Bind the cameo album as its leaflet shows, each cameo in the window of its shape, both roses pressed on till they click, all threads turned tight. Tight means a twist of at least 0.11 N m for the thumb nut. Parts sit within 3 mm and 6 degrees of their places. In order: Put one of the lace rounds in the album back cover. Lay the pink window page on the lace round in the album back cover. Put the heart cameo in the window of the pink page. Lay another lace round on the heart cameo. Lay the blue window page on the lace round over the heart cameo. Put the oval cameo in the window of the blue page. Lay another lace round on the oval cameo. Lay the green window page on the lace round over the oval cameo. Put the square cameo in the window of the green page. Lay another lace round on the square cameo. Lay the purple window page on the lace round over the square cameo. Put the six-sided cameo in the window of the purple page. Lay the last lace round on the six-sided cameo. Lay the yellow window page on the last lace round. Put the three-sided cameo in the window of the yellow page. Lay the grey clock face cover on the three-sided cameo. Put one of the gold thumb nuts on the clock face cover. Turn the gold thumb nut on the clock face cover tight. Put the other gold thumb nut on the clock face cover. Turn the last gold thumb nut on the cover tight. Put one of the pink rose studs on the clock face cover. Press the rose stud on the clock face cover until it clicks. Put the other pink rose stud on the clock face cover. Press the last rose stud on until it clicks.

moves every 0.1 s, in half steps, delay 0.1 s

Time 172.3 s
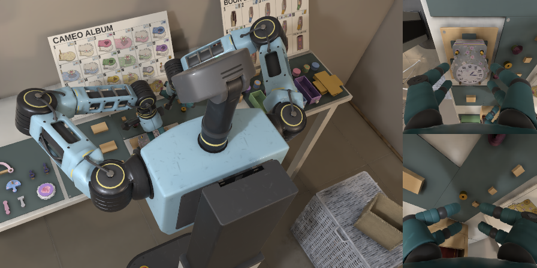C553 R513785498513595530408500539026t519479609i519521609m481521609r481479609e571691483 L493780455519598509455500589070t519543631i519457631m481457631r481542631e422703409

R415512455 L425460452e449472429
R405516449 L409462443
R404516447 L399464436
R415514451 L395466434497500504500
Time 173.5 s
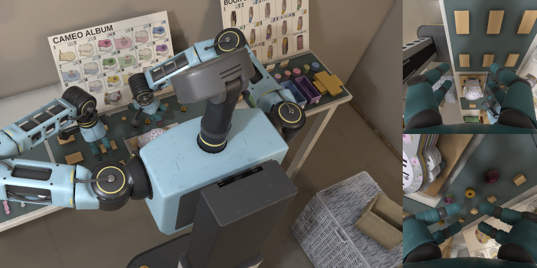C553 R487789484513595530408500538026t519479609i519521609m481521609r481479609e546699477 L452764430516598509455499589070t519543631i519457631m481457631r481543631e404699361

hold
hold
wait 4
L504498500
hold
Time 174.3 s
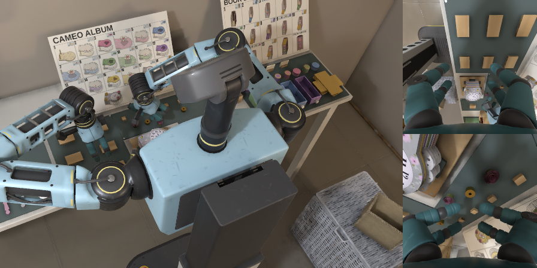C553 R487790484513595530408500538026t519479609i519521609m481521609r481479609e546699477 L451764430516598508455500589070t519543631i519457631m481457631r481543631e404700360

hold
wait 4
R503506501
R501516502
R501528502
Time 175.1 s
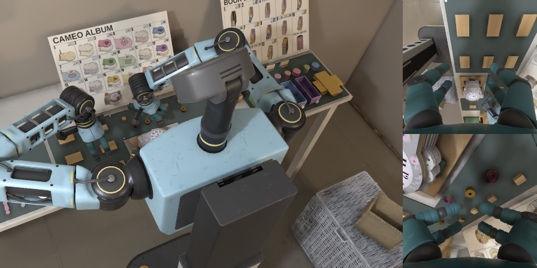C553 R487790484513595530408500538026t519479609i519521609m481521609r481479609e546699477 L451764430516598508455500589070t519543631i519457631m481457631r481543631e404700360

R502536499
R502534499
R502526499
hold
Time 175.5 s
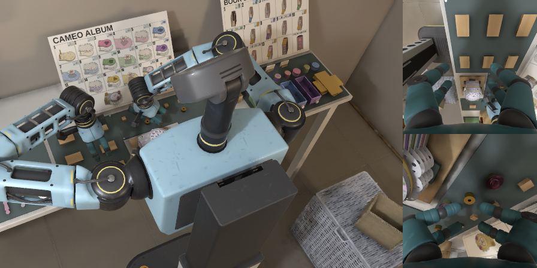C553 R487795485513595530408500538026t519479609i519521609m481521609r481479609e545702476 L451764430516598508455500589070t519543631i519457631m481457631r481543631e404700360

R502506499
hold
hold
hold
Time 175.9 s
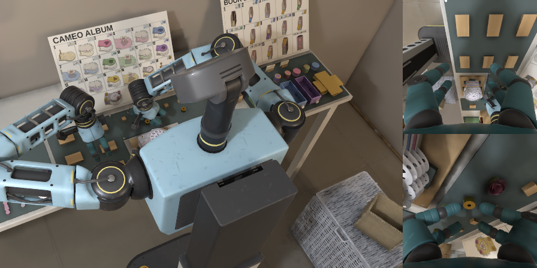C553 R487797485513595530408500538026t519479609i519521609m481521609r481479609e544704476 L451764430516598508455500589070t519543631i519457631m481457631r481543631e404700360

Rt500505500i500495500m500495500r500505500
hold
Rt500505500i500495500m500495500
Rt500505500i500495500m500495500r500505500
Rt500505500i500495500m500495500
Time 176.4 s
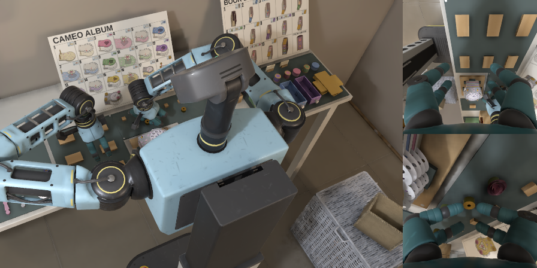C553 R487797485513595530408500538016t519484609i519517609m481517609r481483609e544704476 L451764430516598508455500589070t519543631i519457631m481457631r481543631e404700360

Rt500505500i500495500m500495500r500505500
Ri500495500m500495500r500505500
Rt500499500i500501500m500495500
Rm500495500r500505500
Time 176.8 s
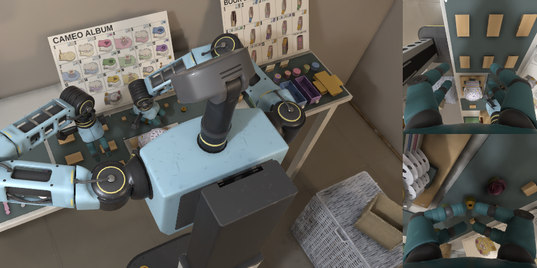C553 R487797485512595530408500538008t519489610i519513610m481511609r481488609e545704476 L451764430516598508455500589070t519543631i519457631m481457631r481543631e404700360

Rm500495500r500505500
Rm500496500
R504500498t500501499i500498499m500499499r500501499
Rt500503498i500495497m500497497r500503497
Rt500503499i500495498
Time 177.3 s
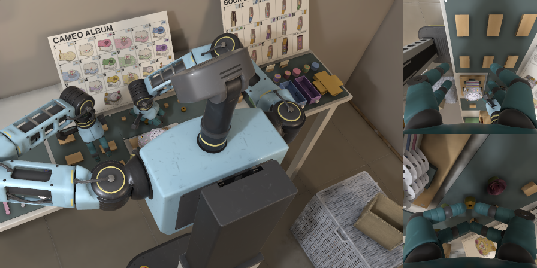C553 R487797485513595530408500538009t519488608i519513609m481506609r481493609e545704476 L451764430516598508455500589070t519543631i519457631m481457631r481543631e404700360

R502496499r500502498
R502484499
R502466499t500503498i500495497r500503498
R503438501m500497498
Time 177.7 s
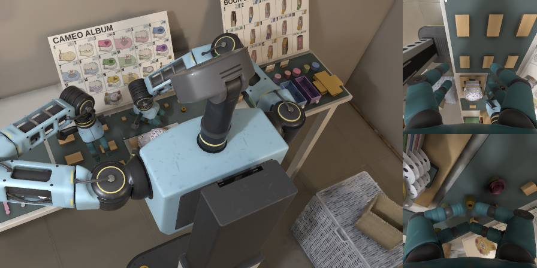C553 R487796485513595530408500538008t519488609i519513609m481506608r481493608e545703476 L451764430516598508455500589070t519543631i519457631m481457631r481543631e404700360

R503414496500498500500
R501396484500488500500m500496498
R495392462500474500500t500504497i500494496m500496497r500504497
R488414430500450500500i500493495m500495496
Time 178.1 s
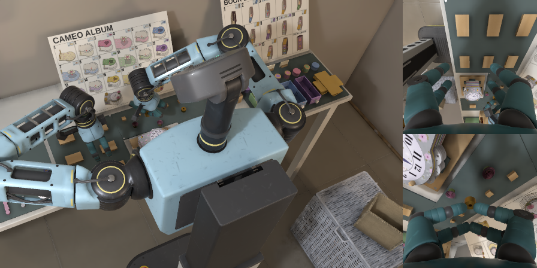C553 R487782483511595531406499535008t519488609i519513609m481506608r481493608e548696477 L451764430516598508455500589070t519543631i519457631m481457631r481543631e404700360

R480446401500428500500t500505497i500492495m500494496r500506496
R478476388500420500500i500491494m500494495
R479496394499424498500r500506496
R486512422499446498500
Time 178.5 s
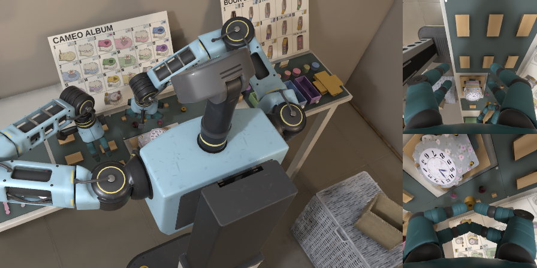C553 R483773468498594533400499498008t519488609i519513609m481505608r481494608e549688476 L451764430516598508455500589070t519543631i519457631m481457631r481543631e404700360

R492524453497466499500
R498520479498484501500
R502512490
hold
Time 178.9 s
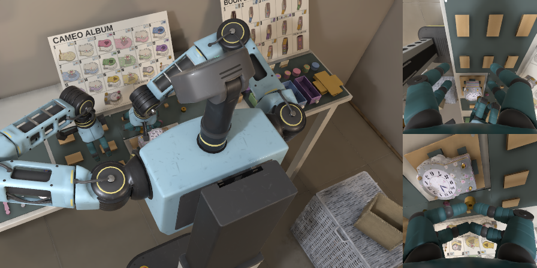C553 R481776460493595531403500478008t519488609i519513609m481505608r481494608e546689475 L451764430516598508455500589070t519543631i519457631m481457631r481543631e404700360

hold
hold
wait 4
R502504499
R501512497
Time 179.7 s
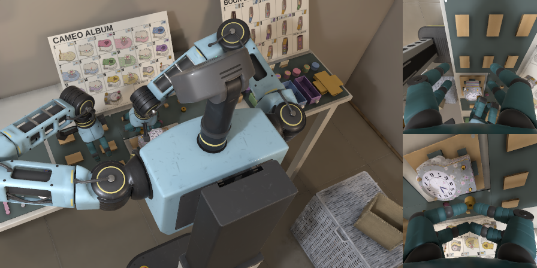C553 R481776460492595531403499477008t519488609i519513609m481505608r481494608e546689475 L451764430516598508455500589070t519543631i519457631m481457631r481543631e404700360

R503520496
R503526496
R503526496
R503520496
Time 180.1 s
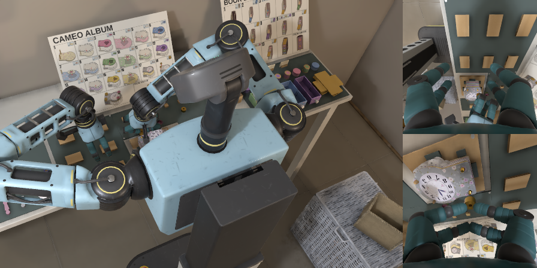C553 R481779460492595531403499478008t519488609i519513609m481505608r481494608e545691475 L451764430516598508455500589070t519543631i519457631m481457631r481543631e404700360

R504512498
hold
hold
hold
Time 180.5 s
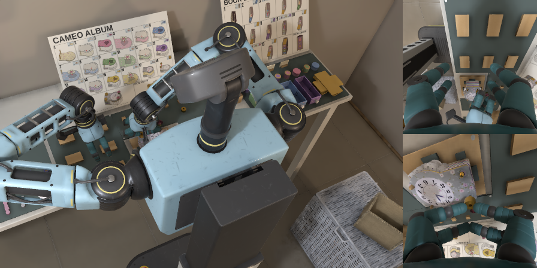C553 R481782460492595531403499477008t519488609i519513609m481505608r481494608e544692475 L451764430516598508455500589070t519543631i519457631m481457631r481543631e404700360

R502498499
hold
R502500499
hold
R502504499
R502504499
R502506499
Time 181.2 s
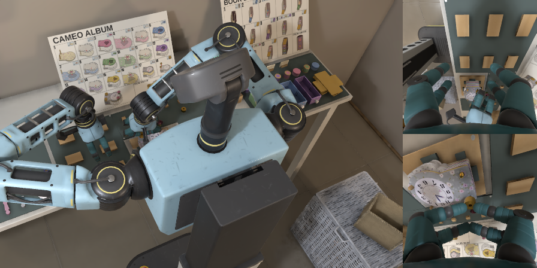C553 R481782460492595531403499477008t519488609i519513609m481505608r481494608e544692475 L451764430516598508455500589070t519543631i519457631m481457631r481543631e404700360

R504506498502500499500
R504506498
R502506499
R502504499500500500500
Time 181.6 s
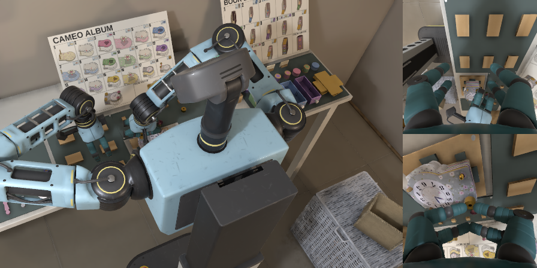C553 R481784459493595532403500477008t519488609i519513609m481505608r481494608e543693474 L451764430516598508455500589070t519543631i519457631m481457631r481543631e404700360

R502498499
hold
hold
hold
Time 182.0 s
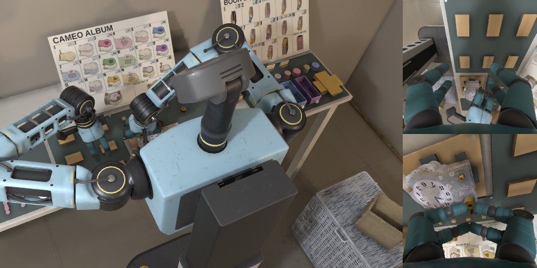C553 R481784459493595532403500477008t519488609i519513609m481505608r481494608e543693474 L451764430516598508455500589070t519543631i519457631m481457631r481543631e404700360

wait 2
R507500501498524501500
R512500501498552501500
R515500499496590502500
R519500497496618502500
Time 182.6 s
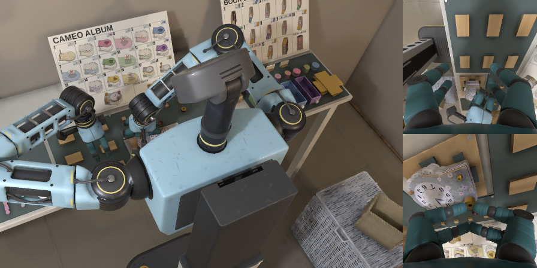C553 R482784460496595532401500488008t519488609i519513609m481505608r481494608e543694474 L451764430516598508455500589070t519543631i519457631m481457631r481543631e404700360

R519500493496636502500
R520500490496646502500
R517500485496648502500
R514500484497650504500
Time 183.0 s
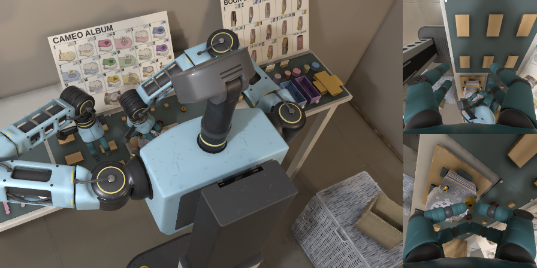C553 R485784459516596524418500557008t519488609i519512609m481505608r481494608e540698473 L451764430515598508455500589070t519543631i519457631m481457631r481543631e404700360

R511502481498650505500e508522507
R507502479498650505500e520514513
R503502479501650506500
R496502479501650506500
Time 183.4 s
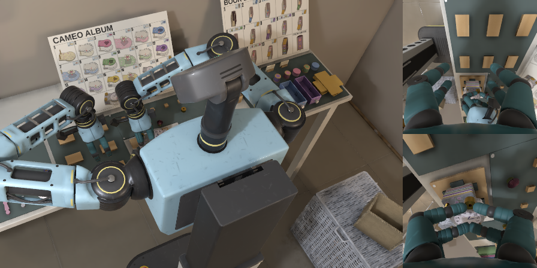C553 R487784455526596503489500599008t519488609i519512609m481505608r481494608e541702474 L452764430516598508455500589070t519543631i519457631m481457631r481543631e404699360

R493502481503652505500
R489502483502652504500
R487502487502650504500e533494517
R485502492504650503500e532486515
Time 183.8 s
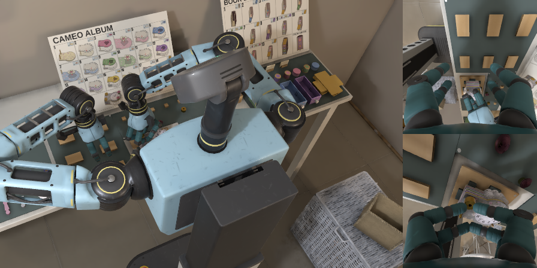C553 R486784451517597484568500573008t519488609i519512609m481505608r481494608e546703477 L452764430516598508455500589070t519543631i519457631m481457631r481543631e404699360

R482502495504650503500e526480512
R482502500505652502500e521472507
R482502504504652500500e515470504
R482502509504650500500e505462497
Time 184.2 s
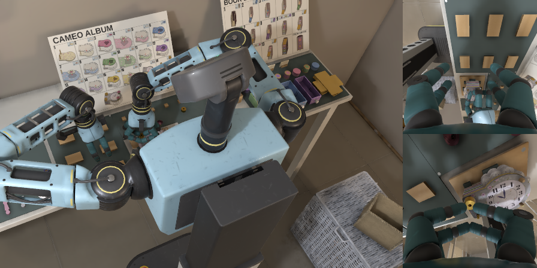C553 R482784450499598480600500496008t519488609i519512609m481505608r481494608e550700479 L451764430516598508455500589070t519543631i519457631m481457631r481543631e404699360

R485502514504650498500e496460493
R488502517504650498500e487456487
R492502520501650497500e477456480
R495502522501650497500
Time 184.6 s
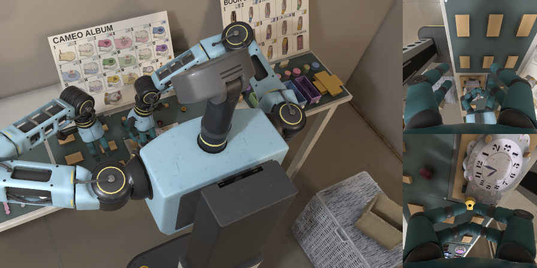C553 R479785452486598489562500421008t519488609i519512609m481505608r481494608e550693478 L451764430516598508455500589070t519543631i519457631m481457631r481543631e404699360

R500502522501648497500
R504502521500642496500
R506502517501620497500
R509502513499594498500
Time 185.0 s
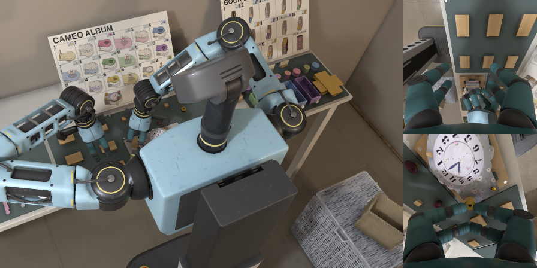C553 R478785456485599503482500402008t519488609i519512609m481505608r481494608e546686474 L451764430516598508455500589070t519543631i519457631m481457631r481543631e404699360

R506502508500558500500
hold
Rt500506496i500492495m500494496
hold
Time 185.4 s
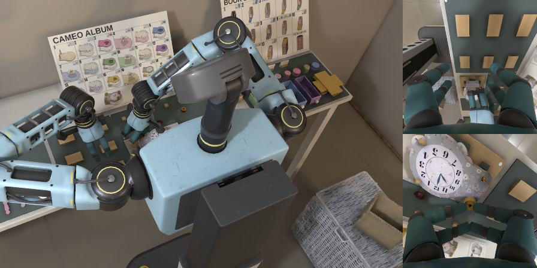C553 R479785457488599508443500418008t519488609i519512609m481505608r481494608e543684472 L451764430516598508455500589070t519543631i519457631m481457631r481543631e404699360

hold
R502500499500496500500t500505497i500494497m500496497r500505497
R501500497500490500500t500502499i500498499m500498499r500502499
R500500496500470500500t500499500i500501500m500501500r500499500
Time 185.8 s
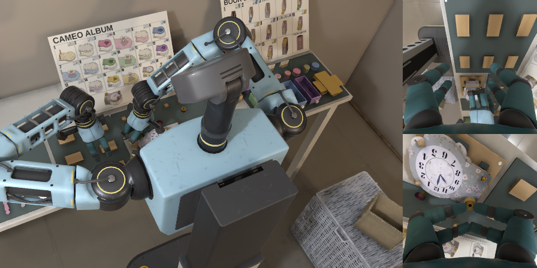C553 R479785458488599508442500418008t519488609i519512609m481505608r481494608e543684472 L451764430516598508455500589070t519543631i519457631m481457631r481543631e404700360

R498500492500442500500t500496500i500503500m500503500r500497500
R497500486500406500500t500494500i500506500m500505500r500495500
R499500480500378500500t500496500i500506500m500509500r500492500
R502500477501358502500i500502500
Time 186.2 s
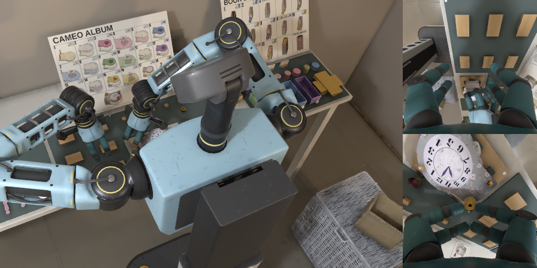C553 R478785456487599503475500403016t519484609i519516609m481509608r481490608e545686473 L451764430516598508455500589070t519543631i519457631m481457631r481543631e404700360

R505498475501350502500
R511498477501346502500m500503500
R516500479500346500500i500499500r500499500
R519500484500346500500
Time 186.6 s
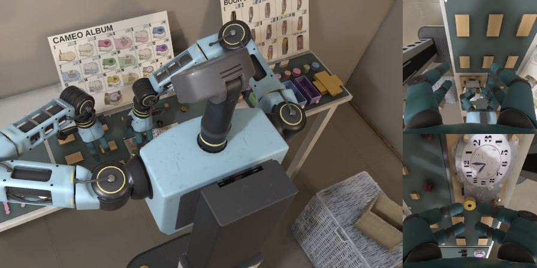C553 R479785452489599493556500417018t519483609i519517609m481516609r481484608e548692477 L451764430516598508455500589070t519543631i519457631m481457631r481543631e404700360

R522500487498344501500e503528505
R525500492498344501500
R525498496498344501500
R526500503500346500500
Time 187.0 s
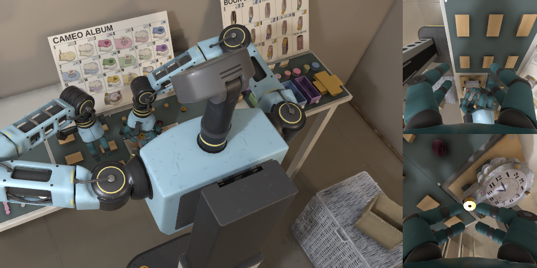C553 R482785450499599486600500492017t519483609i519517609m481516609r481484608e549697478 L451764430516598508455500589070t519543631i519457631m481457631r481543631e404700360

R525500505500346500500
R521500512500346500500
R519500515500344500500
R514498520500344500500e488502495
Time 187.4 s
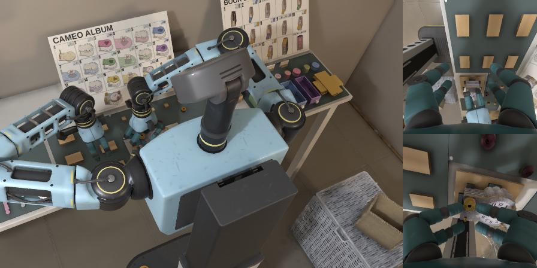C553 R486785451510599490570500572017t519483609i519517609m481516609r481484608e548700478 L451764430516598508455500589070t519543631i519457631m481457631r481543631e404700360

R511498521500344500500e490492494
R505500524500346500500
R500500522500346500500
R495500521500346500500
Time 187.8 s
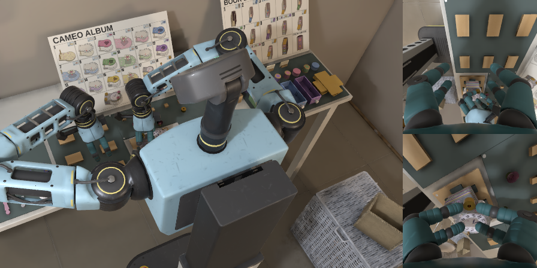C553 R487785455514599502488500599017t519483609i519517609m481516609r481484608e546699477 L451764430516598508455500589070t519543631i519457631m481457631r481543631e404700360

R489498519500346500500
R486498516500346500500
R482498513500346500500e503490501
R481500507501346502500
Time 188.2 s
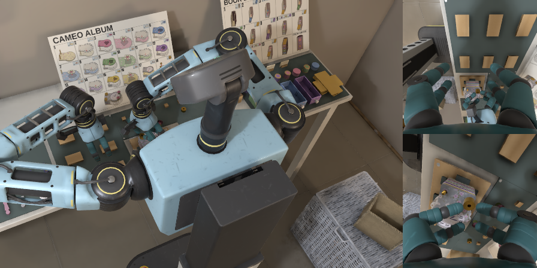C553 R485785459507599511415500553017t519483609i519517609m481516609r481484608e546699477 L451764430516598508455500589070t519543631i519457631m481457631r481543631e404700360

R481500503501352502500
R484500499501374502500
R487498497502404499500e502486499
R493498499502442499500e496482496
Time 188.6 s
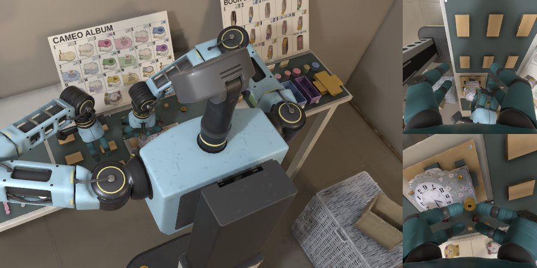C553 R481785459496599513403500476017t519483609i519517609m481516609r481484608e548698477 L451764430516598508455500589070t519543631i519457631m481457631r481543631e404700360

hold
hold
hold
hold
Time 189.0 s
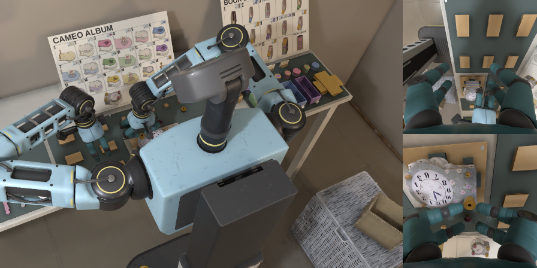C553 R480785459494599513409500459017t519483609i519517609m481516609r481484608e547695477 L451764430516598508455500589070t519543631i519457631m481457631r481543631e404699360

R504500498498504501500t500505500i500495500m500495500r500504500
R504500498498508501500
R504500500501510502500t500505500i500495500r500504500
R504498500501514502500t500501500i500499500m500500501r500500501
R507500501500532500500t500502498i500497497m500498498r500502498
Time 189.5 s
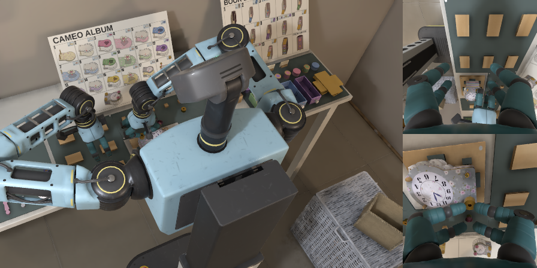C553 R481785459494599513407500462010t519487609i519513609m481512609r481488608e547695477 L451764430516598508455500589070t519543631i519457631m481457631r481543631e404699360

R512500501500558500500r500502498
R516502501500592500500t500503498i500495497m500496497r500504497
R521500498500620500500m500496498r500504498
R524500495500640500500t500504498i500494497e487498493
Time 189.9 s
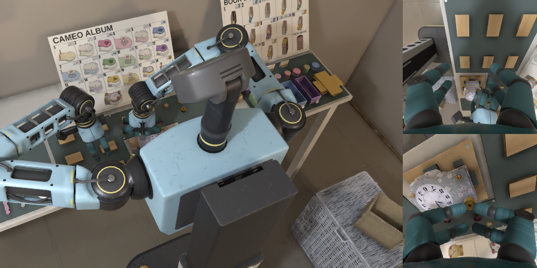C553 R482785460499599514400500498009t519488608i519512608m481510607r481490606e547696477 L451764430516598508455500589070t519543631i519457631m481457631r481543631e404699360

R524500490500648500500m500497499r500503499
R520500486500652500500t500505497i500493496
R518500482500654500500i500492496m500497499r500503499
R512500479500654500500
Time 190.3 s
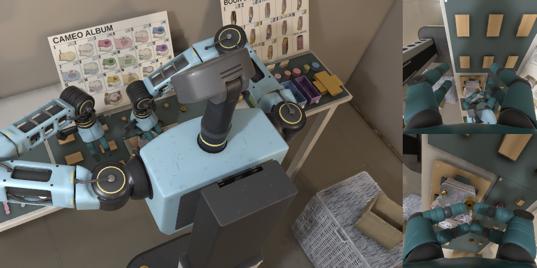C553 R486785458510599509432500573009t519488608i519512608m481507606r481493605e545696476 L451764430516598508455500589070t519543631i519457631m481457631r481543631e404700360

R509500478500654500500t500507496i500491494m500497498r500503498
R504500476499654498500e500502500
R499502476499654498500
R493502477499654498500i500490494m500496498r500503498
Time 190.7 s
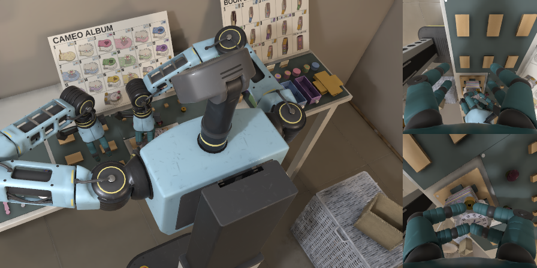C553 R487785454513599498513500599008t519488609i519512609m481506606r481494605e545697476 L452764430516598508455500589070t519543631i519457631m481457631r481543631e404700360

R488502481500654500500
R486502485500654500500
R483502488498654501500e507484501
R480502492498654501500e504478498
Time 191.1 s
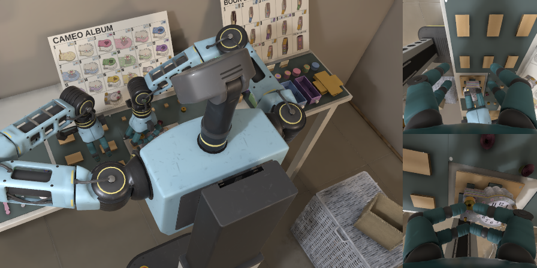C553 R485785451507599489585500553008t519488609i519512609m481506606r481494605e546696476 L451764430516598508455500589070t519543631i519457631m481457631r481543631e404700360

R479502497498654501500e503474496
R478502504500654500500
R480502510498654501500
R483502515498654501500
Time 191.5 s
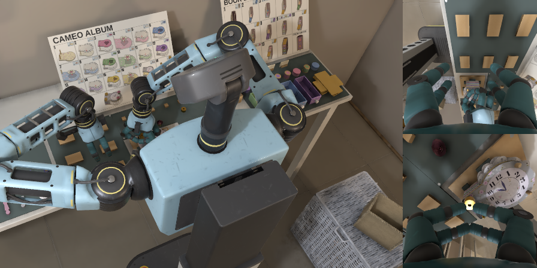C553 R481785450496599487595500468008t519488609i519512609m481506606r481494605e546692476 L451764430516598508455500589070t519543631i519457631m481457631r481543631e404700360

R487502518498654501500
R491502522500654500500
R496502524500654500500
R499502525501652502500
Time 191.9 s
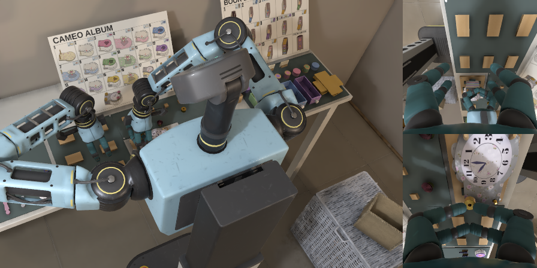C553 R478785453487599495535500407008t519488609i519512609m481506606r481494605e544685473 L451764430516598508455500589070t519543631i519457631m481457631r481543631e404700360

R503502523501646502500e462452450
R507502519501624502500e465460453
R507502514501596502500e471472461
R506502508501558502500e481484476
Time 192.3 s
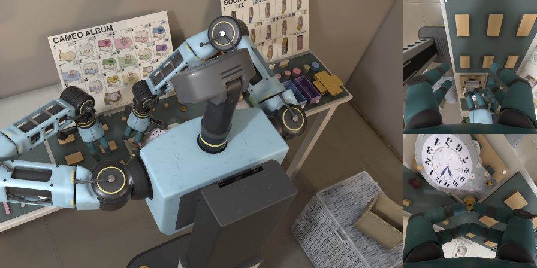C553 R478785457487599506458500409008t519488609i519512609m481506606r481494605e539677465 L452764430516598508455500589070t519543631i519457631m481457631r481543631e404700360

hold
R503502501500510500500
hold
hold
